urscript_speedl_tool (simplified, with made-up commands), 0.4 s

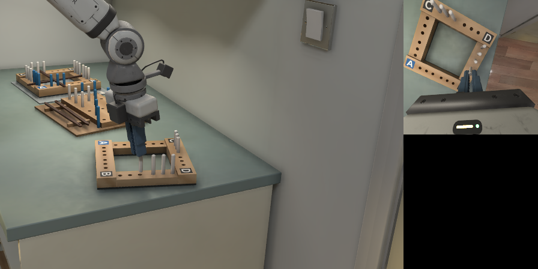R -107 421 995, 13 98 12, 69 0 -72, 6. Base. Camera 1303, 2 36 93, 100 -5 0

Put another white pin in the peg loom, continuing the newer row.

speedl(in_tool([-0.006, 0.002, 0.018, 0.00, 0.00, 0.00]), a=5)
rq_move(255)
set_base([0.000, 0.000, 0.000])
